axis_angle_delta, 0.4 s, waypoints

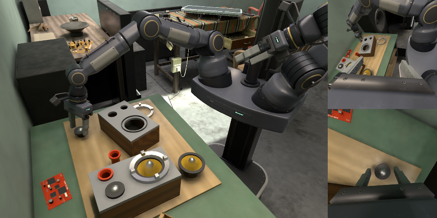R 678 -373 46, 21 3 -98, 16 -99 0, 67. L 285 78 355, 21 -74 -64, -94 4 -34, 110. Camera 941 329 632, -60 -55 -59, -68 73 1

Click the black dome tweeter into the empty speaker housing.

right position: 0.0 0.0 -0.5; gripper: 2.7
left position: 0.0 0.0 0.0; rotation: -0.22 -0.98 0.00 0.1
